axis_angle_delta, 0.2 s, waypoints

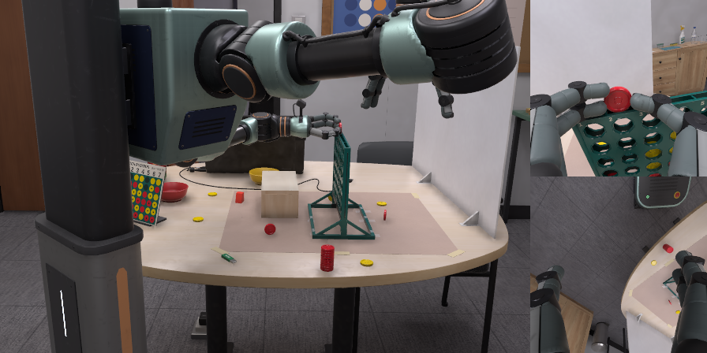R 305 -366 431, 0 0 -100, 0 100 0, 126, tips 0 -75 146, 12 74 147, -12 74 147. L 741 82 270, 62 -78 1, -76 -61 -22, 23, tips 0 21 130, 12 -17 130, -12 -20 131. Base. Camera -533 -831 570, 69 66 -28, 69 -72 0

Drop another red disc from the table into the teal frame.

right position: 0.0 0.0 0.0
left position: 0.0 0.0 0.1; gripper: 0.8; thumb: 0.0 -0.3 -0.2; index: 0.0 0.2 -0.1; middle: 0.0 0.3 -0.1
base: 0.0 0.0 0.0
